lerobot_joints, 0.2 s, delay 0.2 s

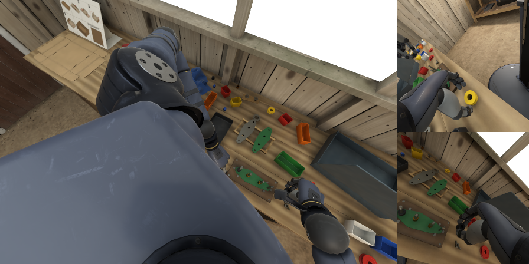R joints 22 40 -61 131 12 -76 48, 378 -82 1011, 0 0 -100, 92 40 0, 12, tips 15 35 124, 24 61 125, 6 62 125, -10 43 56, -22 42 51. L joints 47 60 -116 124 12 -23 21, 211 140 898, 0 0 -100, -17 99 0, 50, tips 15 -14 125, 24 -79 125, 6 -79 126, -10 -40 66, -21 -40 59. Torso joints 900. Base. Head 62 66. Camera 78 52 1588, 19 36 -91, 88 -47 0
{"right_j1.pos": 22.1, "right_j2.pos": 40.2, "right_j3.pos": -61.2, "right_j4.pos": 130.5, "right_j5.pos": 12.0, "right_j6.pos": -76.2, "right_j7.pos": 48.1, "right_grip.pos": 12, "right_thumb_x.pos": 15.4, "right_thumb_y.pos": 34.6, "right_thumb_z.pos": 124.5, "right_index_x.pos": 24.2, "right_index_y.pos": 60.7, "right_index_z.pos": 125.1, "right_middle_x.pos": 6.0, "right_middle_y.pos": 61.6, "right_middle_z.pos": 125.2, "right_ring_x.pos": -10.1, "right_ring_y.pos": 42.6, "right_ring_z.pos": 56.1, "right_little_x.pos": -21.8, "right_little_y.pos": 41.7, "right_little_z.pos": 51.3, "left_j1.pos": 46.6, "left_j2.pos": 59.8, "left_j3.pos": -116.5, "left_j4.pos": 123.7, "left_j5.pos": 12.1, "left_j6.pos": -22.7, "left_j7.pos": 21.0, "left_grip.pos": 52, "left_thumb_x.pos": 14.7, "left_thumb_y.pos": -14.0, "left_thumb_z.pos": 124.7, "left_index_x.pos": 23.9, "left_index_y.pos": -79.3, "left_index_z.pos": 125.3, "left_middle_x.pos": 6.4, "left_middle_y.pos": -79.3, "left_middle_z.pos": 125.7, "left_ring_x.pos": -9.8, "left_ring_y.pos": -40.4, "left_ring_z.pos": 66.1, "left_little_x.pos": -21.1, "left_little_y.pos": -39.6, "left_little_z.pos": 59.4, "t1.pos": 900.0, "forward.pos": 0.0, "left.pos": 0.0, "turn_left.pos": 0.0, "pan.pos": 62.0, "tilt.pos": 66.0}

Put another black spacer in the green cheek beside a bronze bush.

{"right_j1.pos": 18.6, "right_j2.pos": 34.0, "right_j3.pos": -64.0, "right_j4.pos": 124.1, "right_j5.pos": 3.1, "right_j6.pos": -75.9, "right_j7.pos": 51.9, "right_grip.pos": 0, "right_thumb_x.pos": 16.4, "right_thumb_y.pos": 48.9, "right_thumb_z.pos": 120.0, "right_index_x.pos": 22.7, "right_index_y.pos": 53.2, "right_index_z.pos": 122.6, "right_middle_x.pos": 6.4, "right_middle_y.pos": 54.1, "right_middle_z.pos": 122.3, "right_ring_x.pos": -10.2, "right_ring_y.pos": 43.3, "right_ring_z.pos": 55.8, "right_little_x.pos": -21.1, "right_little_y.pos": 40.9, "right_little_z.pos": 51.9, "left_j1.pos": 46.6, "left_j2.pos": 59.8, "left_j3.pos": -116.5, "left_j4.pos": 123.7, "left_j5.pos": 12.2, "left_j6.pos": -22.7, "left_j7.pos": 21.0, "left_grip.pos": 52, "left_thumb_x.pos": 14.7, "left_thumb_y.pos": -14.1, "left_thumb_z.pos": 124.7, "left_index_x.pos": 23.9, "left_index_y.pos": -78.6, "left_index_z.pos": 125.2, "left_middle_x.pos": 6.3, "left_middle_y.pos": -79.3, "left_middle_z.pos": 125.6, "left_ring_x.pos": -9.9, "left_ring_y.pos": -40.4, "left_ring_z.pos": 66.2, "left_little_x.pos": -21.5, "left_little_y.pos": -39.6, "left_little_z.pos": 58.9, "t1.pos": 900.1, "forward.pos": 0.0, "left.pos": 0.0, "turn_left.pos": 0.0, "pan.pos": 62.0, "tilt.pos": 66.0}
